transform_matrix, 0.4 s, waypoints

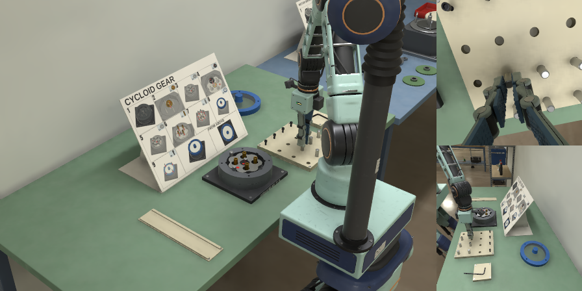R 338 -313 41, 0 0 -100, 4 -100 0, 11. Base. Camera -492 1080 1064, 54 -64 -55, -76 -65 0
matrix: 0.999 0.040 -0.003 0.338 0.040 -0.999 -0.001 -0.313 -0.003 0.001 -1.000 0.041; gripper: 0.011
base: 0.000 0.000 0.000

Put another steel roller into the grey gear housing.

matrix: 0.999 0.037 -0.005 0.338 0.037 -0.999 -0.003 -0.302 -0.005 0.003 -1.000 0.107; gripper: 0.000
